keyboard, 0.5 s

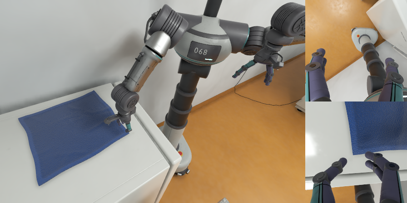R -64 472 334, -7 99 9, -63 -12 77, 26, tips 0 -19 96, 8 18 97, -8 18 97. L 339 252 389, 0 100 0, -98 0 20, 83, tips 0 50 96, 8 -49 97, -8 -49 97. Camera 537, 7 70 71, 100 -9 0

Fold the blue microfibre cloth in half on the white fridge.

R> d2 f48 s1
